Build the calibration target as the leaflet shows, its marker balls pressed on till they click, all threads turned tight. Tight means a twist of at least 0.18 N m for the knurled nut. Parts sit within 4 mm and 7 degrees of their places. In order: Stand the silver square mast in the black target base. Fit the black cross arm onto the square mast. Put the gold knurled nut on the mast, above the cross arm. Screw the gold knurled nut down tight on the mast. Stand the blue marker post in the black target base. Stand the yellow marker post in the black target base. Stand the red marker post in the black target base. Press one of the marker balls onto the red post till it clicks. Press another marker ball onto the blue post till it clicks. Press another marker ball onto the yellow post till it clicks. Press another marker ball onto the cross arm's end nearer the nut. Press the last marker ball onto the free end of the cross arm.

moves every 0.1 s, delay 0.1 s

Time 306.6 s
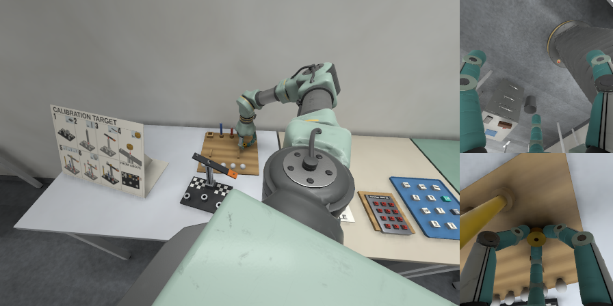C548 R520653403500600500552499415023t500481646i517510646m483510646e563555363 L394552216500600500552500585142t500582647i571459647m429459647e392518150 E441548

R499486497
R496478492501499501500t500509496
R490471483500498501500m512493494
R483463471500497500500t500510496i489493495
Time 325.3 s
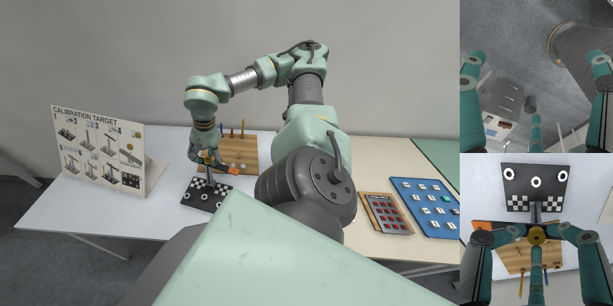C548 R483611345496600502422496563035t500475646i522513646m478513647e551544367 L394552216500600500552500585142t500582647i571459647m429459647e392518150 E441548

R501500499501468499500
hold
R501498499500495500500
hold
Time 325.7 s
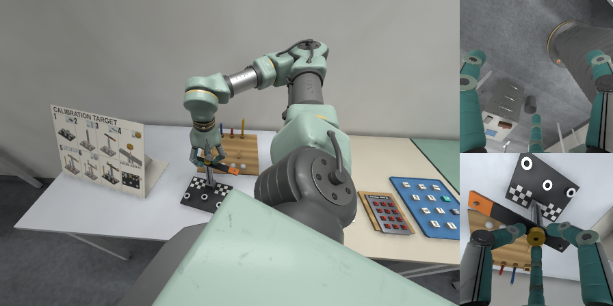C548 R483612345496600501405496530035t500475646i522513646m478513647e551543367 L394552216500600500552500585142t500582647i571459647m429459647e392518150 E441548

hold
hold
R501499499500501500500t500504500i497498500m504498500
R501499500500502500500t500505500m505497500
R501499500500504500500i497498500
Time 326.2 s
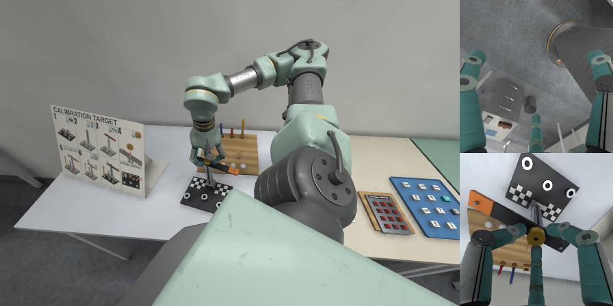C548 R483612345496600501405496530032t500476646i521512646m479512647e551543367 L394552216500600500552500585142t500582647i571459647m429459647e392518150 E441548

R500499499500506500500t500505500i496498500m505497500
R500499499500513500500m503498500
R500499499499522501500t500502499i498499499m503498498
R501499499498539501500t500505497i493496496m508495495
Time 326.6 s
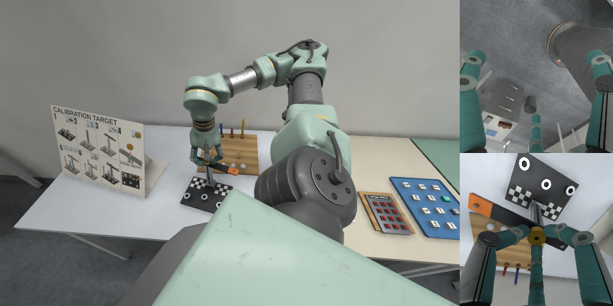C548 R483612345496600502408496538025t500480647i518510647m483511647e551543367 L394552216500600500552500585142t500582647i571459647m429459647e392518150 E441548

R501499499498555501500t500508496i489494494m512492493
R501499499498566501500e499501501
R501498499497572501500m510493495
R501498499497575501500i490496496
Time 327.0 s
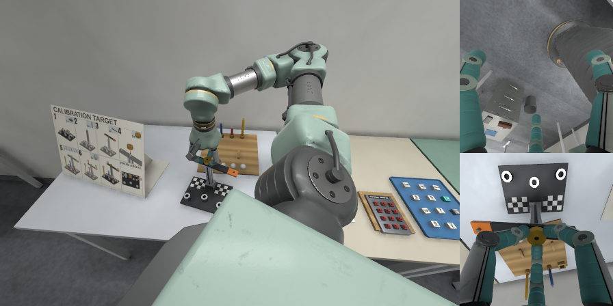C548 R483612345496600501442497581022t500481646i518509646m484510646e551544367 L394552216500600500552500585142t500582647i571459647m429459647e392518150 E441548

R501498499497576501500
R501498499497576501500m509492496
R501499499497576501500
R501499499497576501500e499501500
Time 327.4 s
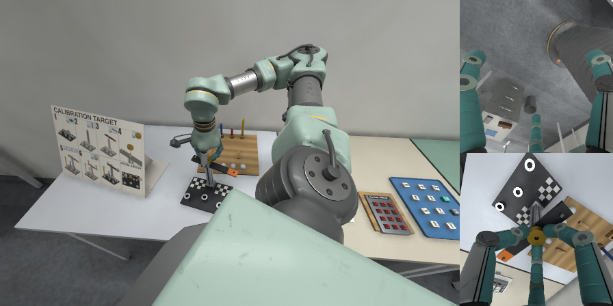C548 R483612345496600501517500598022t500481646i518509646m484510646e552546367 L394552216500600500552500585142t500582647i571459647m429459647e392518150 E441548

R501498499497576501500
R500498499497576501500
R500498499497576501500
R500499499497577501500
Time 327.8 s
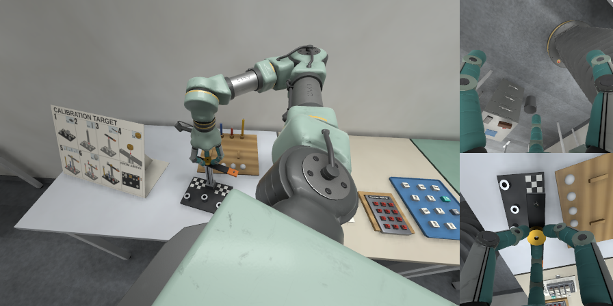C548 R483612345496600501583503556022t500481646i518509646m484510646e552546367 L394552216500600500552500585142t500582647i571459647m429459647e392518150 E441548

R501499499497577501500i489497496m509492495
R501499499497577500500
R501498499497576500500e497500500
R501499499497576500500
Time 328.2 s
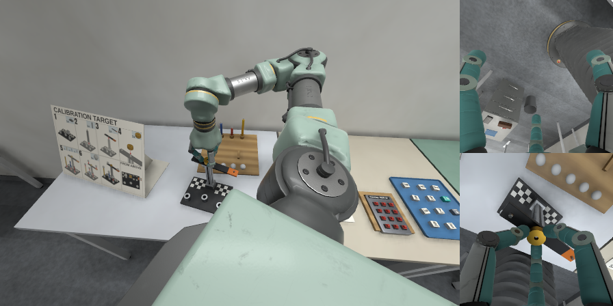C548 R483612345496600501597504478022t500481646i517509646m484509646e552548367 L394552216500600500552500585142t500582647i571459647m429459647e392518150 E441548

R501499499498576501500
R501499499498576501500
R501499499498576501500
R501499499497576501500
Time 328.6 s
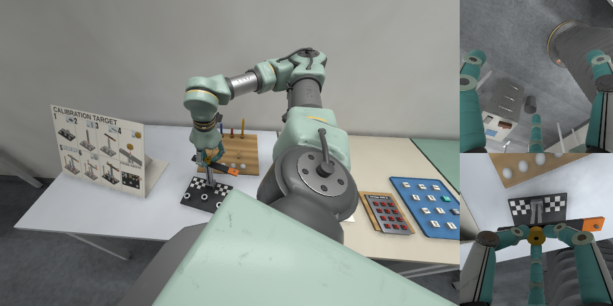C548 R483612345496600501552503414022t500480646i517509646m484509646e552548367 L394552216500600500552500585142t500582647i571459647m429459647e392518150 E441548

R501499499497576501500
R501499500497577501500
R501499500497577501500e498501500
R500499500497576501500
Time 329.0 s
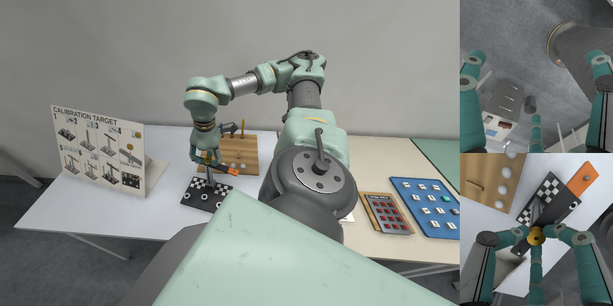C548 R483612345496600501474500403022t500481646i517509646m484509646e552549367 L394552216500600500552500585142t500582647i571459647m429459647e392518150 E441548

R500499499497576501500
R500499499497576501500
R501499499497573501500
R501499499498554501500
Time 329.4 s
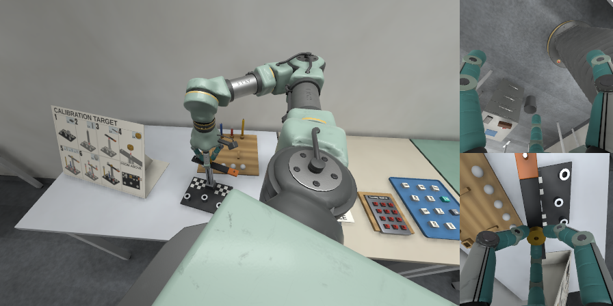C548 R483613345496600501412497452022t500481646i517509646m484509646e552550367 L394553216500600500552500585142t500582647i571459647m429459647e392518150 E441548

R501499499499532500500
hold
hold
hold
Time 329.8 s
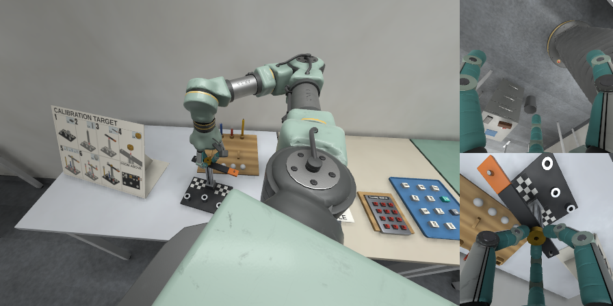C548 R483613345496600501401496487022t500481646i517510646m484509646e552551367 L394553216500600500552500585142t500582647i571459647m429459647e392518150 E441548

hold
R501498499500498500500t500506497i493497497m507495496
R501497499500495500500t500502499i498499499m502498499
R501496499501489500500t500499500i501500500m499500500
R501496499501480500500t500498500i502501500m499501500
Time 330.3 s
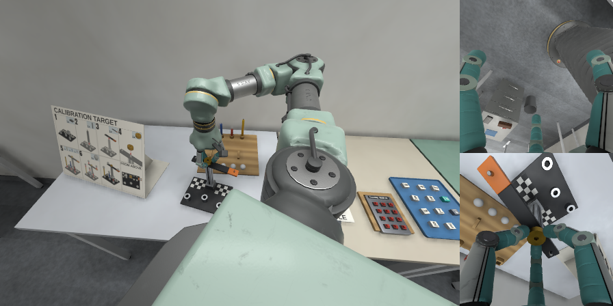C548 R483613345496600501401497486023t500480646i517510646m483509647e552551367 L394553216500600500552500585142t500582647i571459647m429459647e392518150 E441548

R501496499502463500500t500497500i503502500m498502500
R501497499502446500500t500496500i503502500m497502500e498495500 Le500500501
R501498499503434499500
R500499499503427499500m497502500
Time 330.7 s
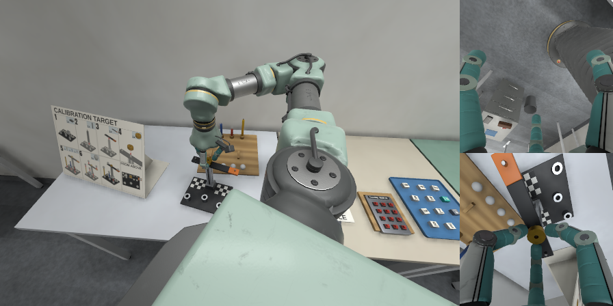C548 R483612345496600501411497455030t500477646i520511646m481511647e552551367 L394553216500600500552500585142t500582647i571459647m429459647e392518150 E441548

R501499499503425499500t500499500i501501500
R501499499503424499500
R501499499503424499500
R501499499503424499500
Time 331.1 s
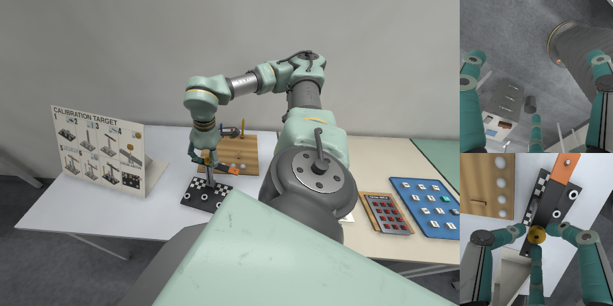C548 R483612345496600501467500405034t500475646i522512646m478513647e552549367 L394552216500600500552500585142t500582647i571459647m429459647e392518150 E441548

R500499499503423499500e498495501 Le500500501
R500498499503423499500 Le498503503
R500498499503423499500
R501498499503424499500
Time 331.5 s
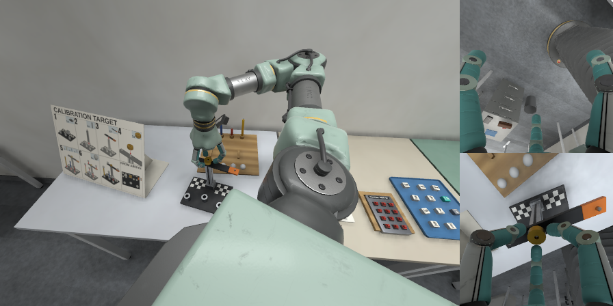C548 R483612345496600501546503411035t500475646i522513646m478513647e552548367 L394552216500600500552500585142t500582647i571459647m429459647e392518150 E441548

R501499499503424499500
R501499499503424499500
R501499499503423499500
R501499499503423499500e498495500
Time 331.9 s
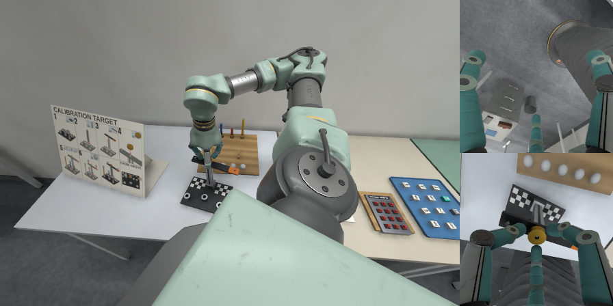C548 R483611345496600501596504472035t500475646i522513646m478513647e552547367 L394552216500600500552500585142t500582647i571459647m429459647e392518150 E441548

R501499499503423499500
R500498499503424499500
R500498499503424499500
R501499499503424499500
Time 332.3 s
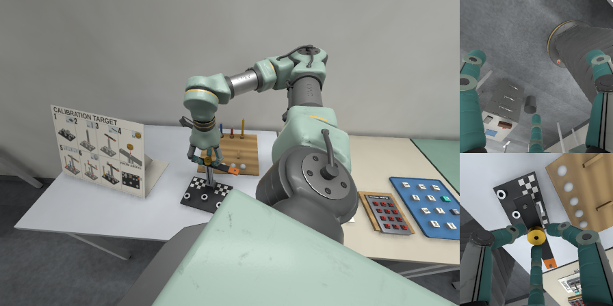C548 R483612345496600502586502551035t500475646i522513646m478513647e552546367 L394552216500600500552500585142t500582647i571459647m429459647e392518150 E441548

R501499499502423499500
R501499499502423499500e498495500
R501499499503423499500
R500499500503424500500
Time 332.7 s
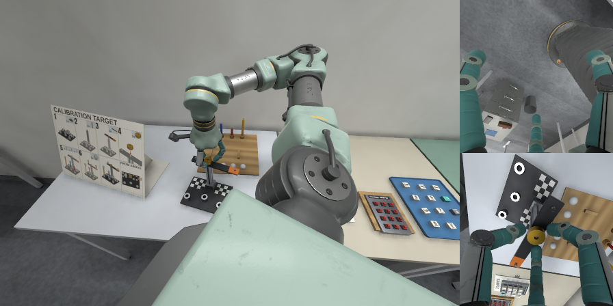C548 R483612345496600501522500597035t500475646i522513646m478513647e552546367 L394552216500600500552500585142t500582647i571459647m429459647e392518150 E441548

R500499499503424499500
R501500499503424499500
R501500499503423499500e496494500
R501501499503427499500
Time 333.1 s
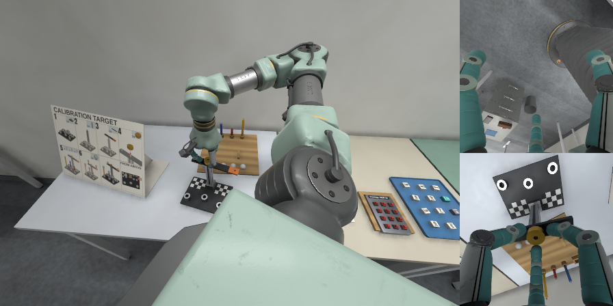C548 R483612345496600501445497583035t500475646i522513646m478513647e552544367 L394552216500600500552500585142t500582647i571459647m429459647e392518150 E441548

R500500499502446500500
R501500499501468500500
R501499499
hold
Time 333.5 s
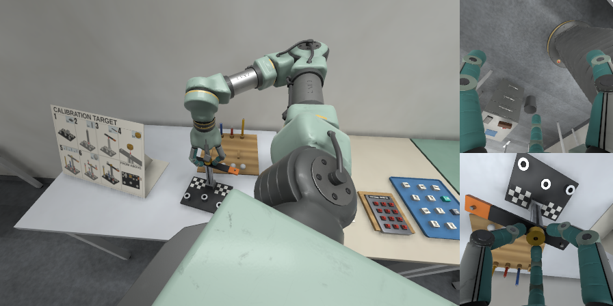C548 R483612345496600501406496534035t500475646i522513646m478513647e552543367 L394552216500600500552500585142t500582647i571459647m429459647e392518150 E441548

hold
hold
R500499499500501500500t500504500i497498500m504498499
R500499499500502500500m505497499
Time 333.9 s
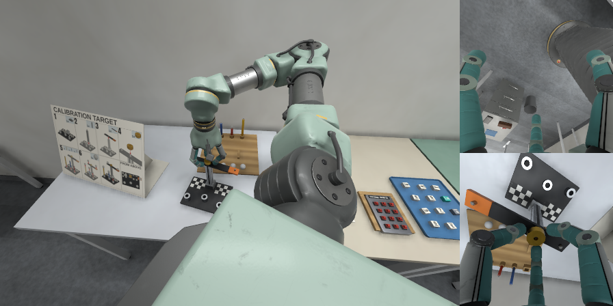C548 R483612345496600501405496530035t500475646i522513646m478513647e552543367 L394552216500600500552500585142t500582647i571459647m429459647e392518150 E441548

R501499499500504500500t500505500m505497500
R501499499500506500500t500505500i497498500m504498500
R501498499500513500500i497498500m503498500
R501498499499522500500t500499500i497498501m499500500
